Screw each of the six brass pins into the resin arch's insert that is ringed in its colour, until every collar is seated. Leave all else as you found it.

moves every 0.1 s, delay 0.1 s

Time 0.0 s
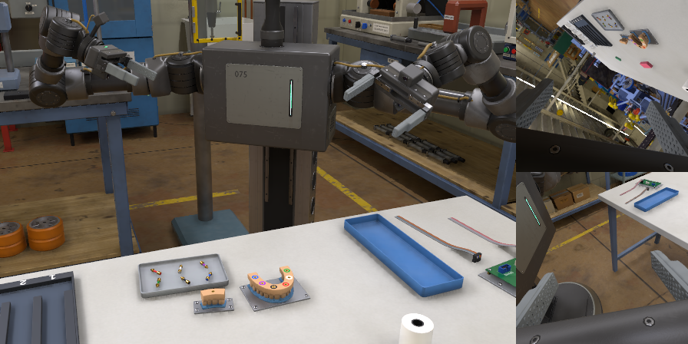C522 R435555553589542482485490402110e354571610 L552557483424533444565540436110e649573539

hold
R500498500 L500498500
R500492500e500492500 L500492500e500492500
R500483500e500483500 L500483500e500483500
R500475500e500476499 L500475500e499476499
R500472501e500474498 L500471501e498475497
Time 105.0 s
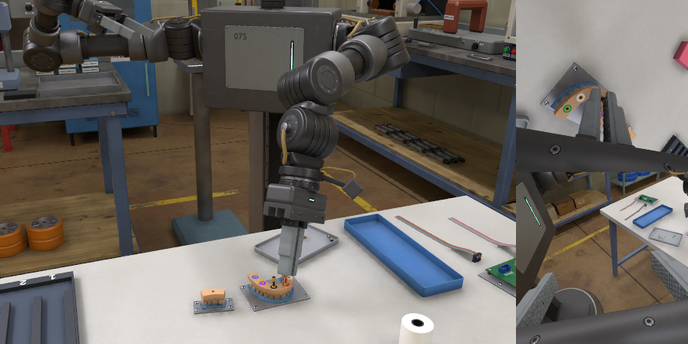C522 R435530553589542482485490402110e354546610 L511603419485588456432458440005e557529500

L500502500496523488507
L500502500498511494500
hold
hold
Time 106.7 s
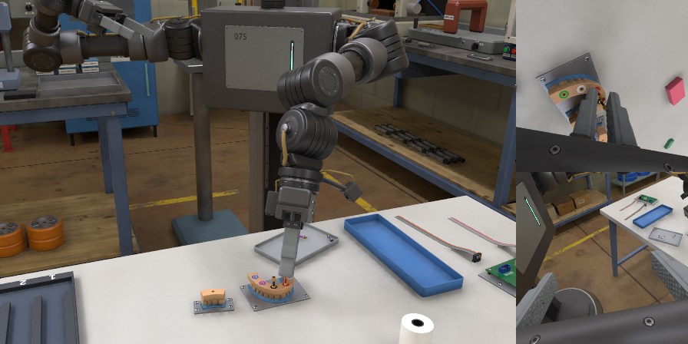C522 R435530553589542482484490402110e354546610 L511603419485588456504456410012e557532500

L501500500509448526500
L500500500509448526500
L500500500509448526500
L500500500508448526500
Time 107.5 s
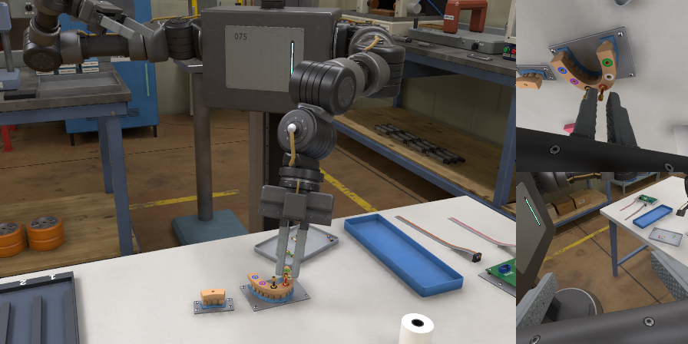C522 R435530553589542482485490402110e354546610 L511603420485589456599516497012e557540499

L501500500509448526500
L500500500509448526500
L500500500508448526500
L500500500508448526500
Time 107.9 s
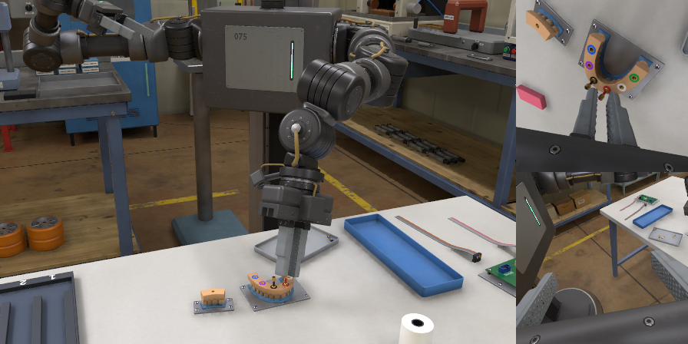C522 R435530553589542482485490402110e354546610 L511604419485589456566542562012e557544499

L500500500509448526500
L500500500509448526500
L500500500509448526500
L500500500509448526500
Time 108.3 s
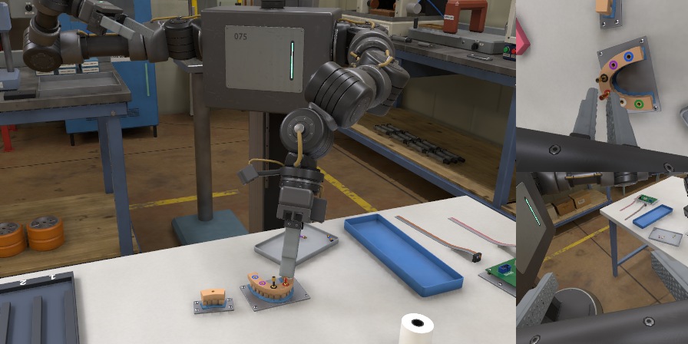C522 R435530553589542482484490402110e354546610 L511604419485588456495544590012e557547499

L500500500509447526500
L500500500509448526500
L500500500509448526500
L500500500508448526500
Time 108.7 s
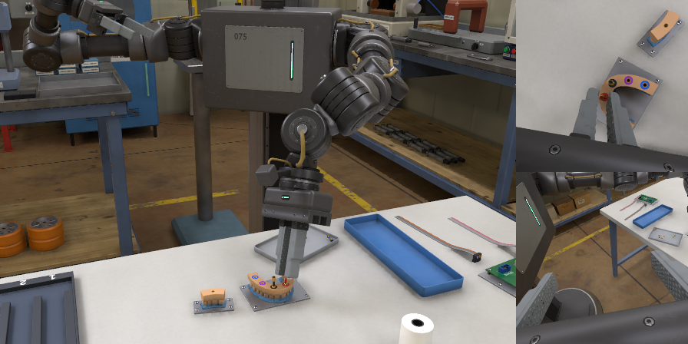C522 R435530553589542482484490402110e354546610 L511603419485589456426519565012e557550500

L500501500509448526500
L500500500509448526500
L500500500509448526500
L500500500508448526500e500510502
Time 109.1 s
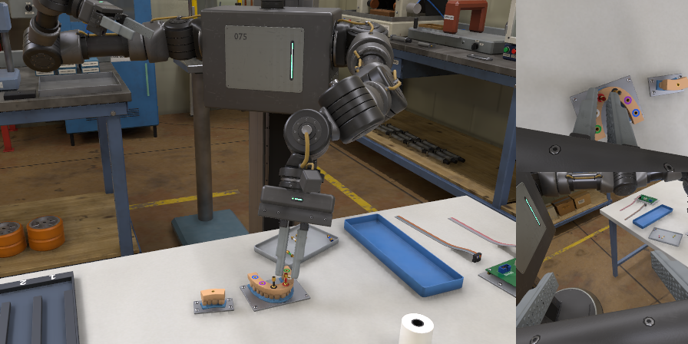C522 R435530553589542482484490402110e354546610 L511604419485589456401488510012e557554500

L500500500508448526500
L500499500509448526500
L500500501508451524497
L501500500505468516497
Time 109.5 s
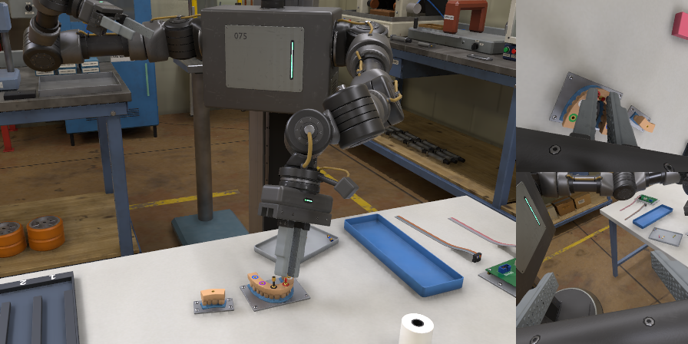C522 R435530553589542482485490402110e354545611 L511603419485589456434458438012e557559501

L500500500502487506497
L500500500500499501497
hold
hold
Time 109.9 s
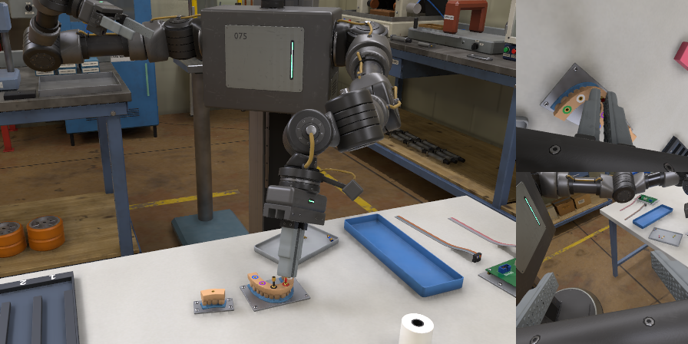C522 R435530553589542482485490402110e354545611 L511604419485588456444455430006e557561501

hold
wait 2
L500500500497520490500
L500500500493541479500
L500500500491553473500
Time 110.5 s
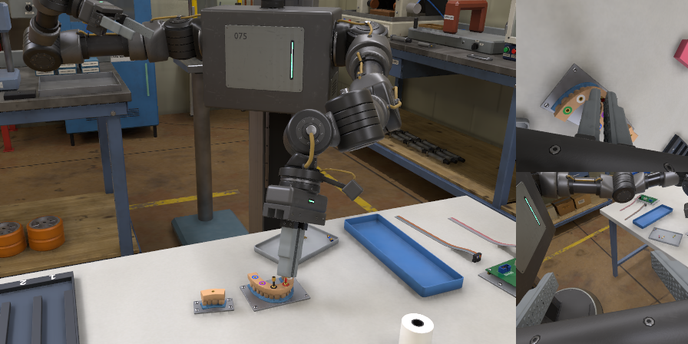C522 R435530553589542482485490402110e354545611 L511603419485588456437457436006e557560501

L500500500491555473500
L500501500491555473500
L500501501491555472500
L501501501491555472500
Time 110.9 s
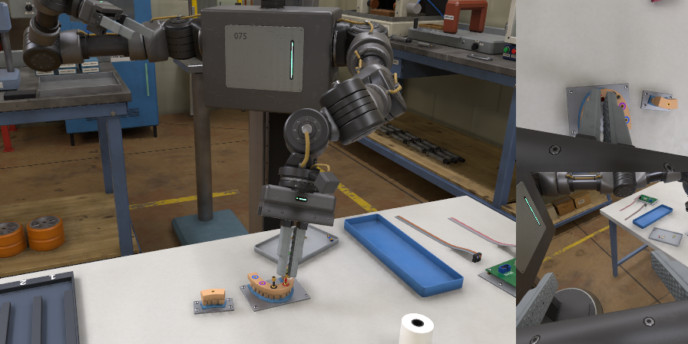C522 R435530553589542482484490402110e354545611 L511603419485588456401484501005e558555500

L501501500491555472506
L501501500491555472500
L501500500491554472500
L501500500491554472500
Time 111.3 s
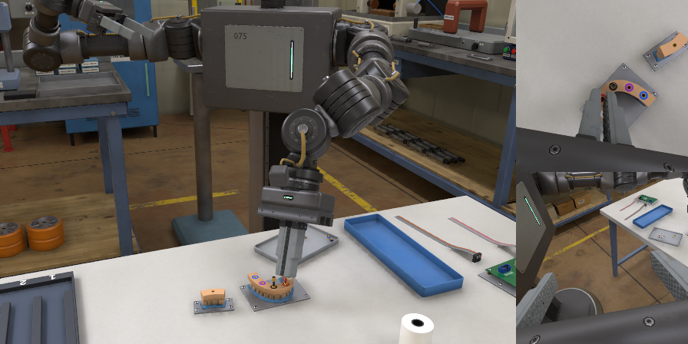C522 R435530553589542481484490402110e354545611 L511603419484588456429521568005e558550499

L501500500491555472500
L501500500491555472500
L501500499490555472500
L501501499490555473500
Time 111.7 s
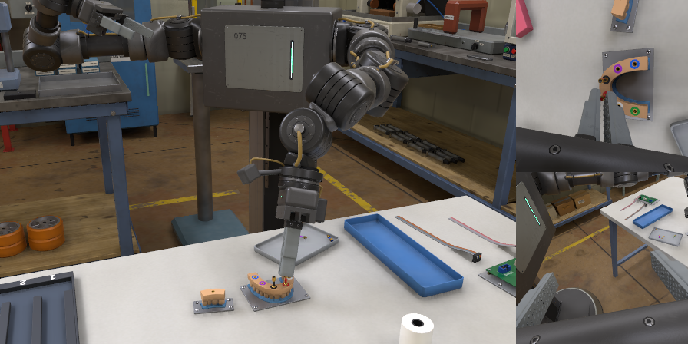C522 R435530553589542482485490402110e354545611 L511603420485589456503545589006e557546499

L501501499490555473500
L501501499491555473500
L501501499491555472500
L501501499490555472500
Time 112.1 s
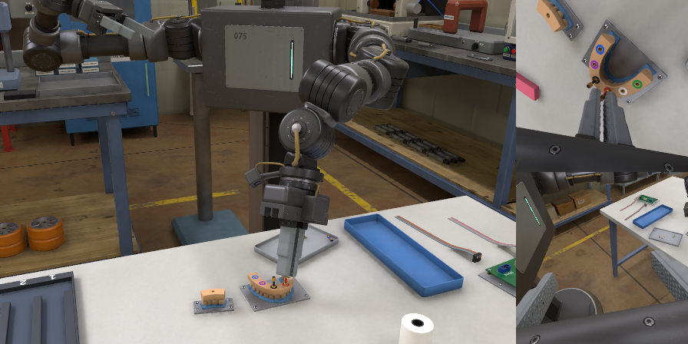C522 R435530553589542482485490402110e354545611 L511603420484589456582536545006e557542499

L500501499490555472500
L501501500491555473500
L500501500491555472500
L500501500491555473500
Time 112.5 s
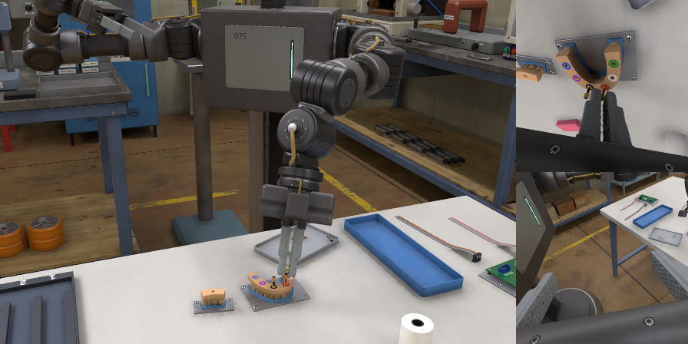C522 R435530553589542482485490402110e354545611 L511603420485589456598508482005e557540499

L501501500490555472500
L501501499490555472500
L501501499490555472500
L500501499491555472500
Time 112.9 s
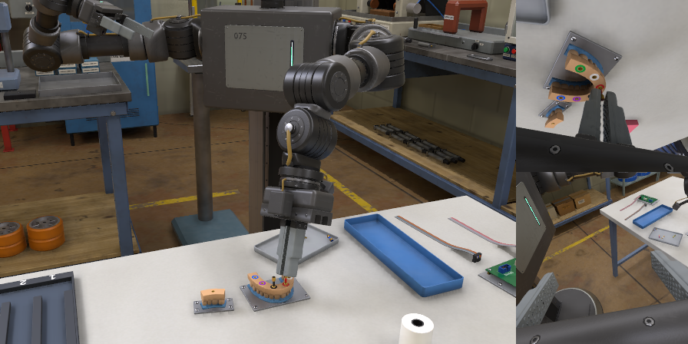C522 R435530553589542482485490402110e354545611 L511603420485588456548467419006e557535499

L500501499491555472500
L500501499491555473500
L500501499491555473500
L500502500490555472500
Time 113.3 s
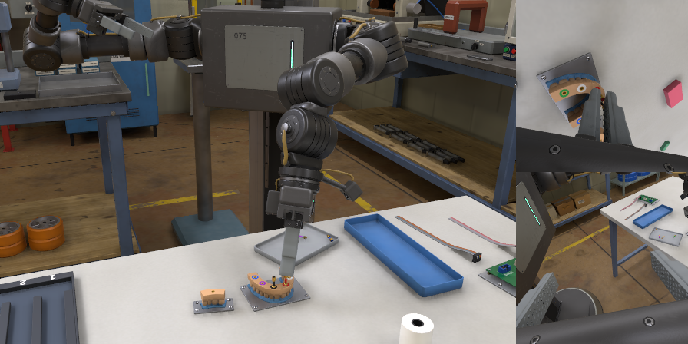C522 R435530553589542482485490402110e354545611 L511603419485589456468454417006e556530500

L500502500491552474510
L500502500494536482507
L500502500498518491500
hold
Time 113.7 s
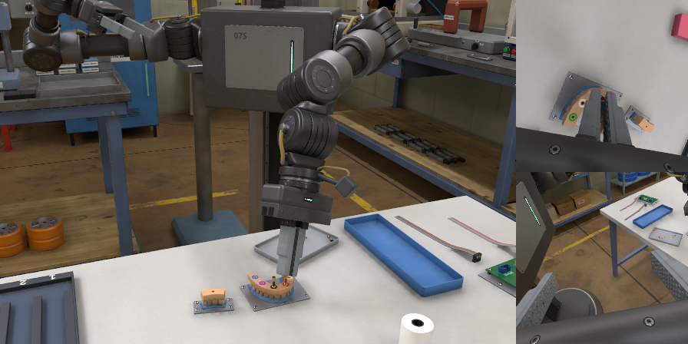C522 R435530553589542482484490402110e354546611 L512604420485589456417465457012e556526500

hold
hold
hold
hold
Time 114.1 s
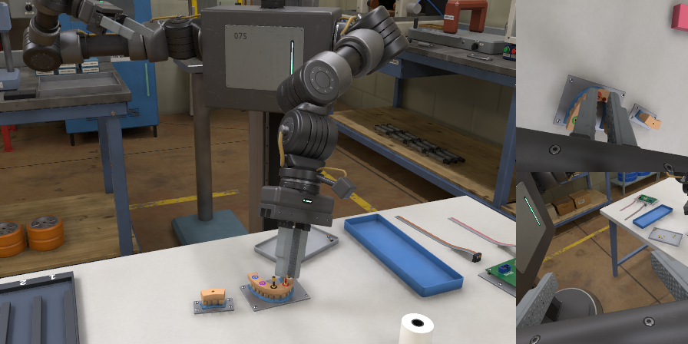C522 R435530553589542482485490402110e354545611 L511604419485589456416465458012e555526501

hold
L500500500503479510500
L500500500506459521500
L500500500509447527500
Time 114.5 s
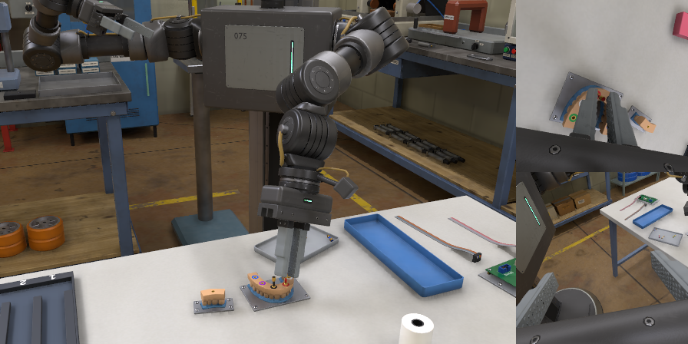C522 R435530553589542482484490402110e354545611 L511603419485588456434458438012e556528500

L501501500509446527500
L500500500509445527500
L500500501509444528500
L500499500509445528500
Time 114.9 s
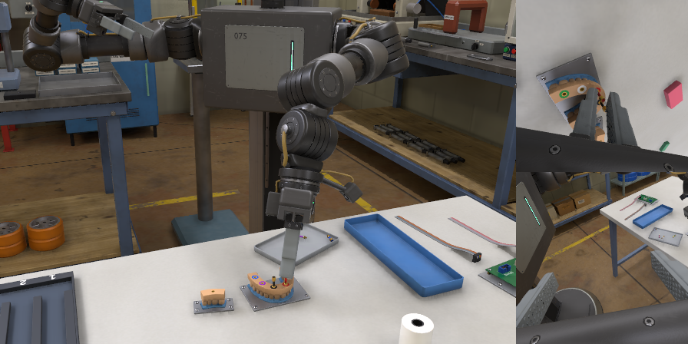C522 R435530553589542482484490402110e354545611 L511604419485588456510457410012e557533499

L501500500510445528500
L500501500510445527500
L500500500509445527500
L499500500509445527500
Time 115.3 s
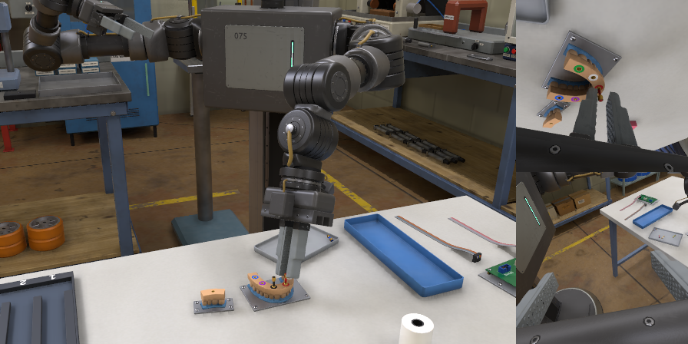C522 R435530553589542482484490402110e354545611 L511604419485589456580484441012e557537499

L500500500509445528500
L500501501509445528500
L501500500509445527500
L500500500510444527500
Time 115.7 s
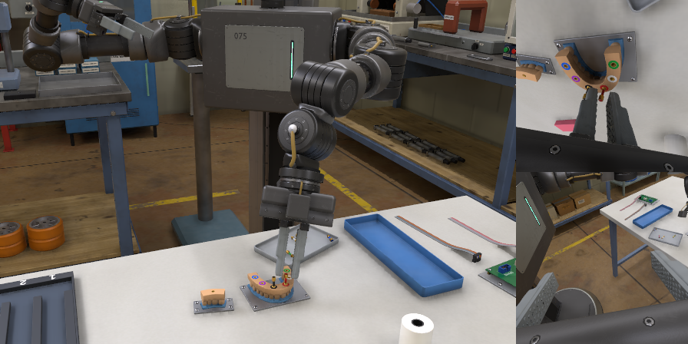C522 R435530553589542482485490402110e354545611 L511604419485588456598518501012e558540499

L499499500510444528500
L499500501509445528500
L501500500509445527500
L501500500509445527500
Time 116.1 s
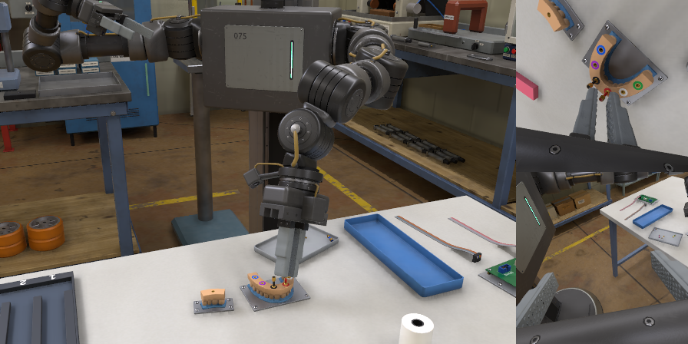C522 R435530553589542482484490402110e354545611 L511604419485588456559544568012e557544499

L500500500509445528500
L500500500509445528500
L500500500510444528500
L500500500510445528500
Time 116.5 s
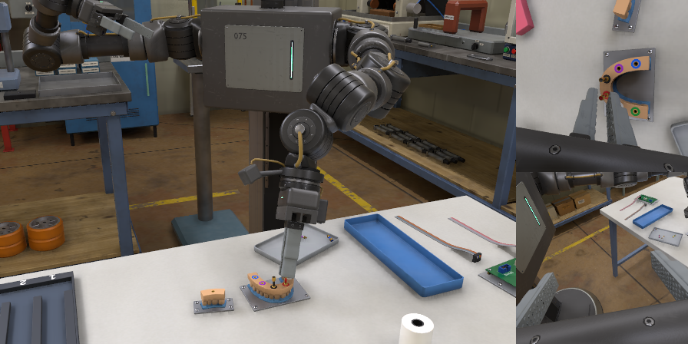C522 R435530553589542482484490402110e354545611 L511604419485588456471539588012e557548499

L500500500509445527500
L501500500509445527500
L500500500509444528500
L500500500509445528500
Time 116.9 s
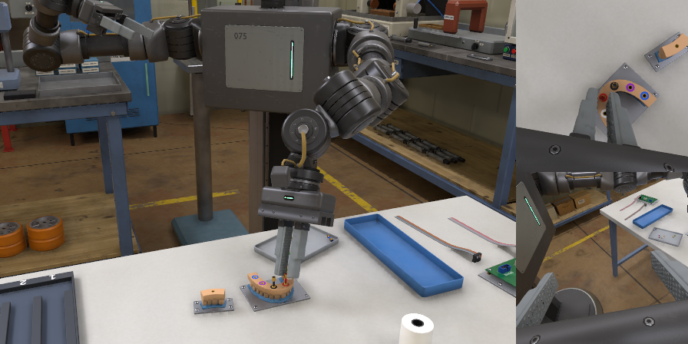C522 R435530553589542482484490402110e354545611 L511604419485588456410507544012e558552500

L500500500509445528500
L500500500509445527500e500510501
L500501500510445527500
L499499500509445527500
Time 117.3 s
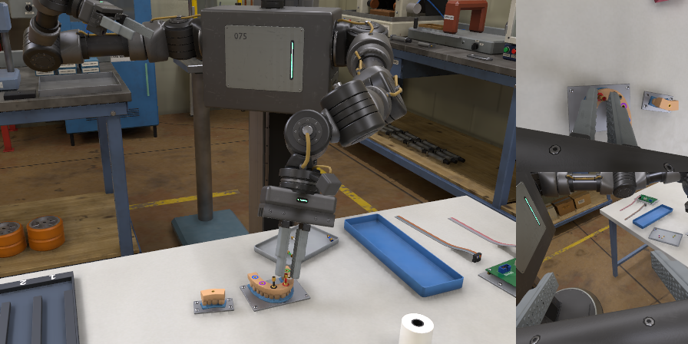C522 R435530553589542482485490402110e354546610 L511604419485589456409470471012e557557500

L500500500509445528500
L500500500509445528500
L500500500508449526497e495523506
L500500500505467516497e494520506
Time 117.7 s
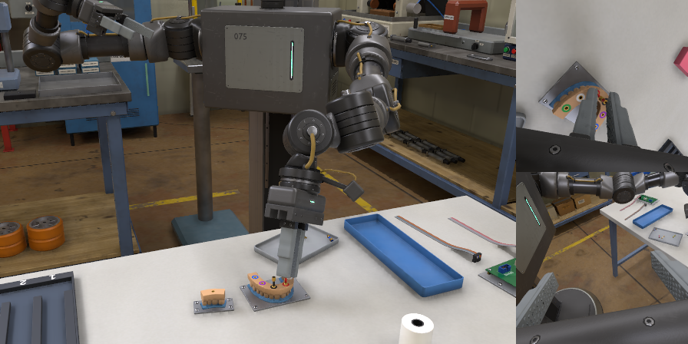C522 R435530553589542482485490402110e354546610 L511603419485588456466453418009e556563502

L501501500502486506497
hold
L500500500500501500500
hold
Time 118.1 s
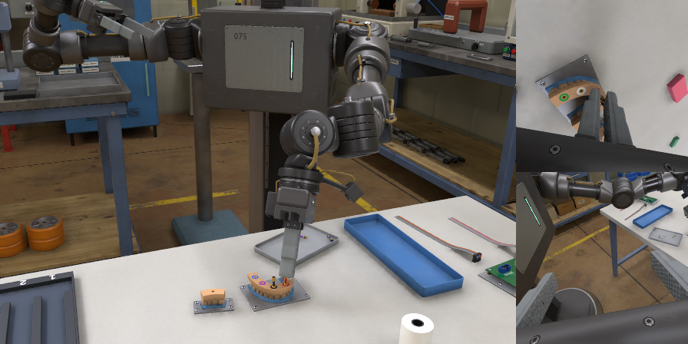C522 R435530553589542482485490402110e354546610 L511604419485589456479454414006e555566503

hold
hold
hold
L500500500496520490500
L500500500493541480500
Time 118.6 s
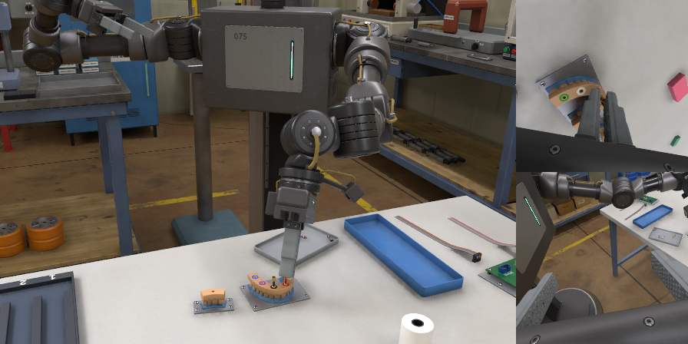C522 R435530553589542482485490402110e354546610 L511604419485588456471453416006e555566503

L500500500491554473500
L500500500491555472500
L500500500491555472500
L500500500491555473500
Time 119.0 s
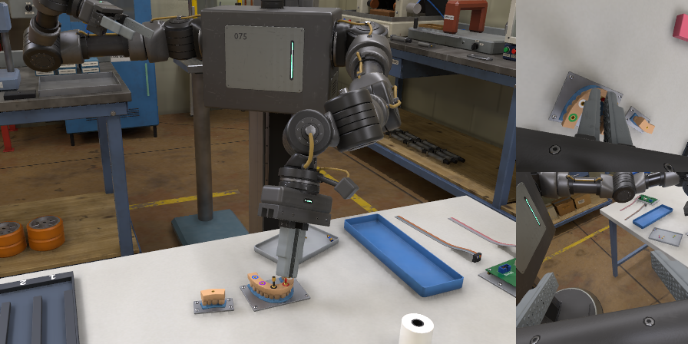C522 R435530553589542482484490402110e354546610 L511604419485589456416465458006e557560501

L500500500491555473497
L501501500491555473500
L501501500491555473500
L501501500491554473506
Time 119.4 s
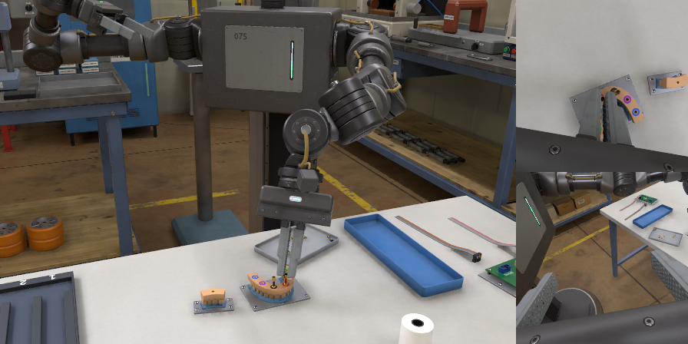C522 R435530553589542481484490402110e354546611 L511604419485588456405499531005e557555500

L501500500491554472506
L501500500490555472500
L501500500490555472500
L501500500490555472500
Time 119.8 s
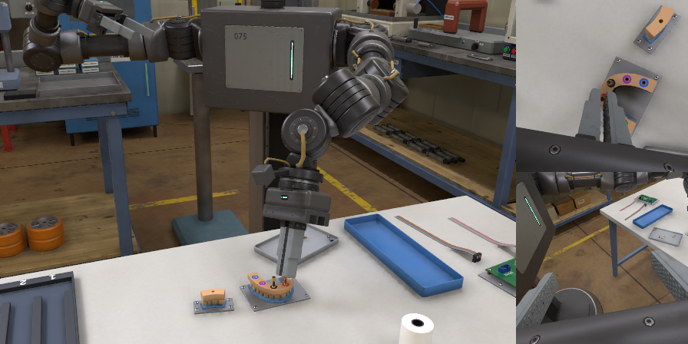C522 R435530553589542482485490402110e354546610 L511604420484588456465537586006e558550499

L501501500491554472500
L501501499491555472500
L501501499490555472506
L501501499490555473500
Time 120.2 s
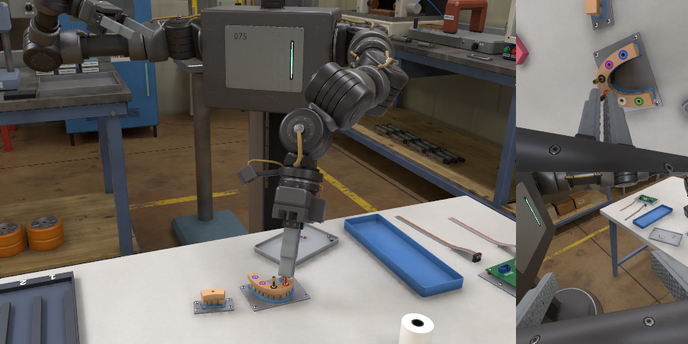C522 R435530553589542482485490402110e354546610 L511604420485589456545546577006e557546499

L501501499491555473500
L501501500491554473500
L500501500490555472500
L500501500490555472506
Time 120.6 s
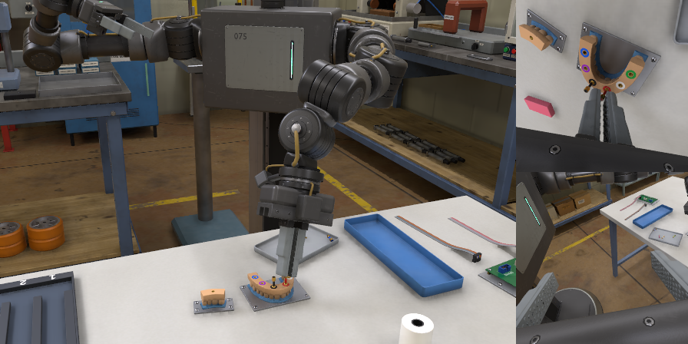C522 R435530553589542482484490402110e354546610 L511603420485588456592529527005e557543499

L500501500491555472500
L500501500491554473506
L500501500491555473500
L501501499491555473500
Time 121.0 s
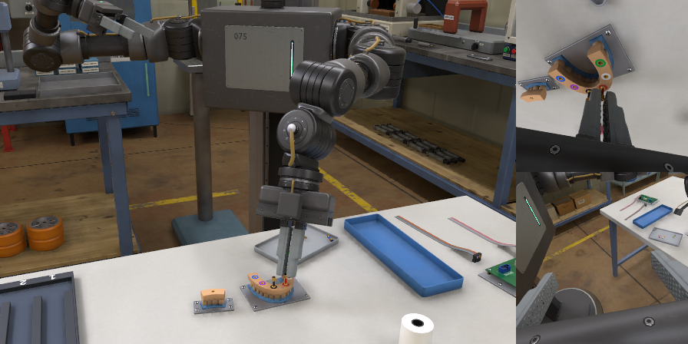C522 R435530553589542482485490402110e354546610 L511604420485588456584488447005e558539499

L501501499491555472500
L501501499490554472500
L500501499490555472500
L500501499491555473500
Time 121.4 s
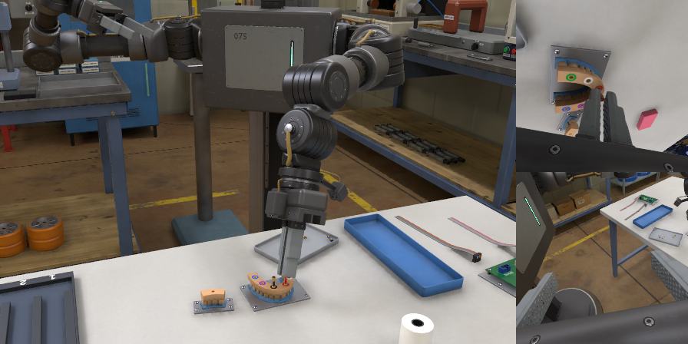C522 R435530553589542481484490402110e354546610 L511604420485588456528461412006e557536499

L500501499491555473500
L500501500491554473500
L500501500491549475500
L500502500492543478500
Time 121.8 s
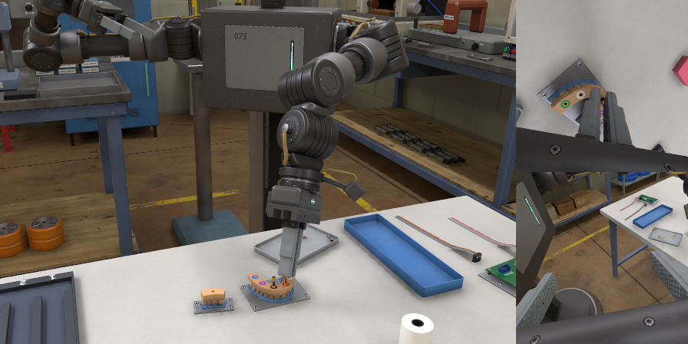C522 R435530553589542482485490402110e354546610 L511603419485588456443456431006e557530500

L500502500494536482510
L500502500497523489507
L500501500499511495500
hold
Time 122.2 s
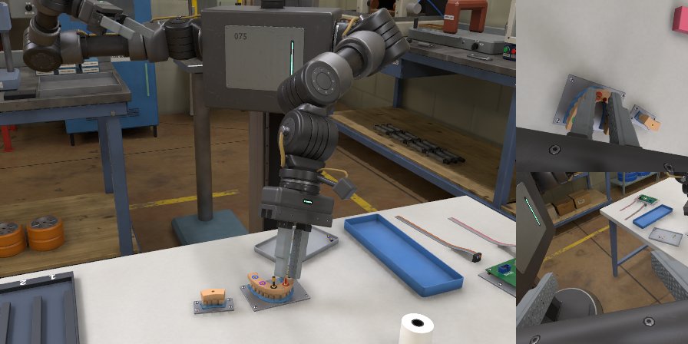C522 R435530553589542482484490402110e354546610 L511604419485589456416465458013e556527501

hold
hold
hold
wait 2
L500499500503479510500
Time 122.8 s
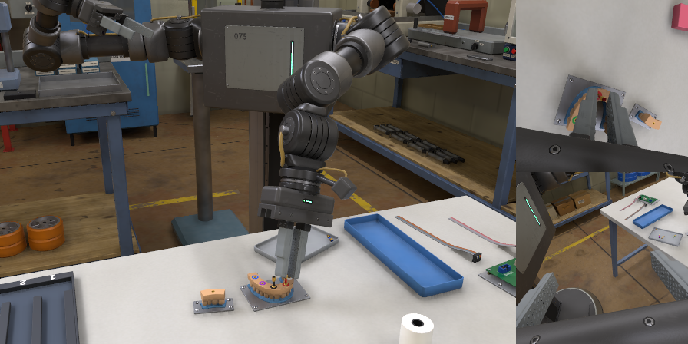C522 R435530553589542482485490402110e354546610 L511604419485589456416465458013e556526501

L500498500506459520500
L500498499509447527500
L500498500509446527500
L500498500509445527500
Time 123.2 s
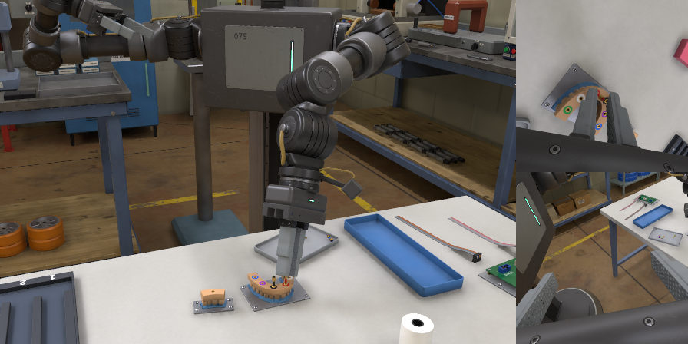C522 R435530553589542482484490402110e354546610 L511603419485588456459454421013e557530500

L500498501509444527500
L500499500509445528500
L500500500509446528500
L500500499509445528500
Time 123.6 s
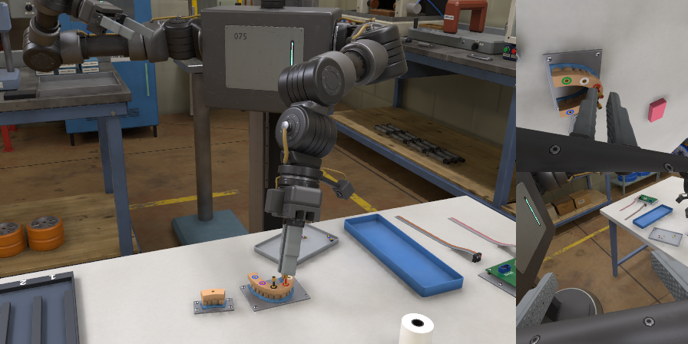C522 R435530553589542482484490402110e354546610 L511603419485588456539464415013e557534499

L500500500510445527500
L500500500509446527500
L500500501509445527500
L501500500509445527500
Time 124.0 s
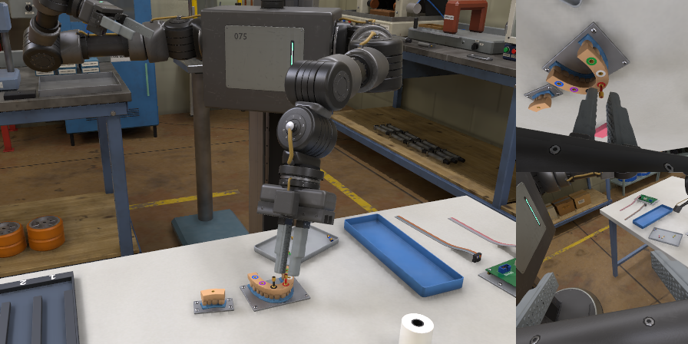C522 R435530553589542482484490402110e354546610 L511603419485588456593498464013e557539499

L500500500510445528500
L499500500509445528500
L500500500509445527500
L500500500509445527500
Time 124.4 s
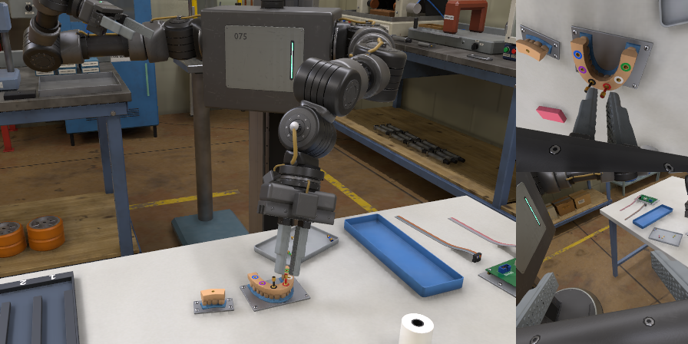C522 R435530553589542482485490402110e354546610 L511603419485589456591530528013e557541499

L500500500509445527500
L500500500509445527500
L500500500509445528500
L500500500509445528500
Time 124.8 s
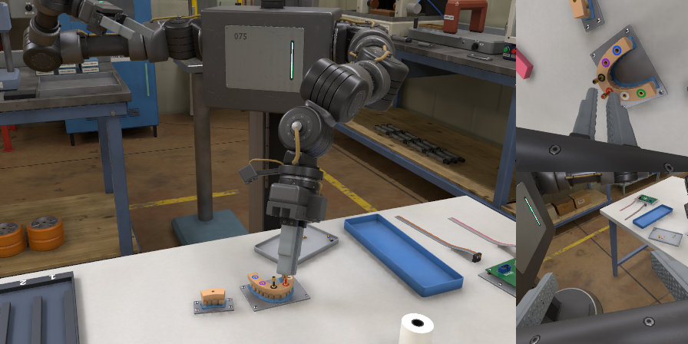C522 R435530553589542482485490402110e354546610 L511603419485588456533547582013e557545499

L501500500509446527500
L500500500509446527500
L500501500509446527500
L500502500509445528500
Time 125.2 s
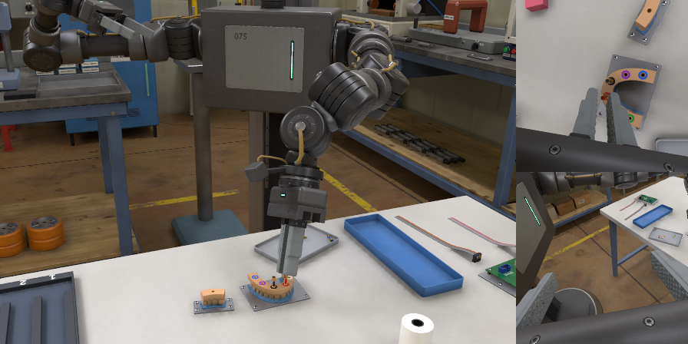C522 R435530553589542482484490402110e354546610 L511603419485588456454533582013e557548499

L501502500509445528500
L500503500509445528500
L500502500509449525497
L500502501506467517497
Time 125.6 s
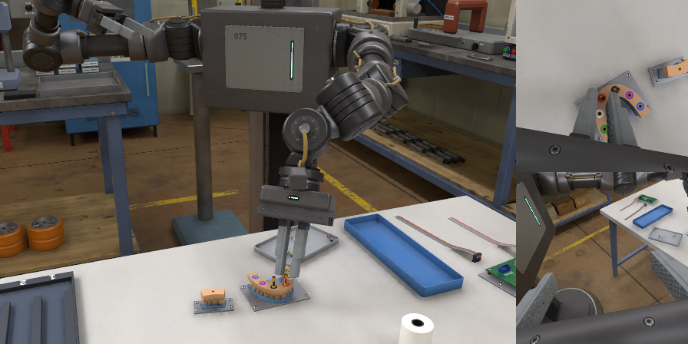C522 R435530553589542482485490402110e354546610 L511604419485588456402494520013e557554500

L500500500502487507497
L500500500
L500500500500501499497
hold
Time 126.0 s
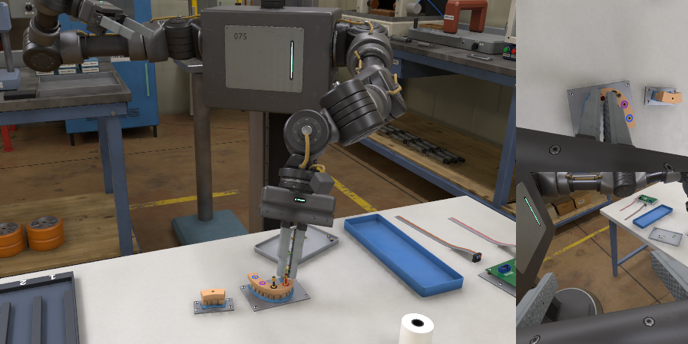C522 R435530553589542482484490402110e354546610 L511604419485588456401483500005e558555500

L500500500500500500500
L500500500500500500506
hold
hold
